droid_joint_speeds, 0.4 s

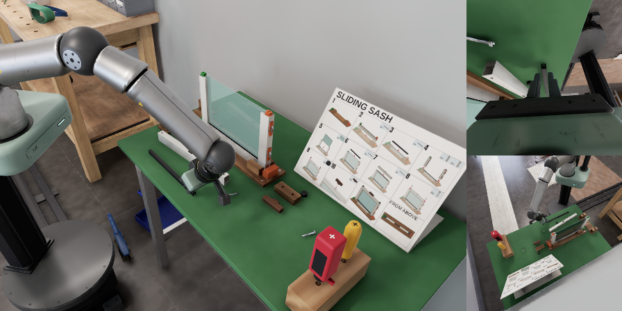R joints 8 67 -1 65 18 78 24, 596 -9 39, -43 36 -83, -65 -76 0, 15. Torso joints 495. Base. Camera 834 -701 742, -14 76 -63, 98 18 0

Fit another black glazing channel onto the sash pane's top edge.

[-0.28, -0.58, -0.13, 0.92, -0.08, -0.95, 0.09, 0.67, 0.000, 0.000, 0.000, 0.000]
